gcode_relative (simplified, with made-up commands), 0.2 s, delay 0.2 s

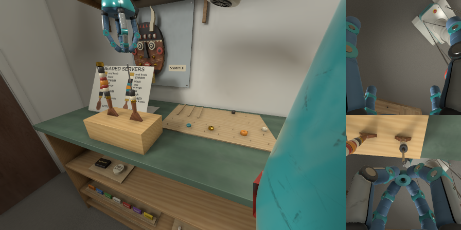R 508 -272 1133, -1 0 -100, -94 33 1, 17, tips 0 -16 123, 16 0 123, 0 14 124, -15 0 123. L 455 161 1274, 0 0 -100, 0 -100 0, 126, tips 0 73 123, 73 0 123, 0 -73 123, -73 0 123. Base. Head -49 26. Camera 137 -69 1103, 59 -68 -44, -75 -66 0

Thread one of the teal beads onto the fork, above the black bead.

T1 G91 G1 X0.1 Y0.0 Z-11.3 A0.0 B0.0 C0.0 S2.3
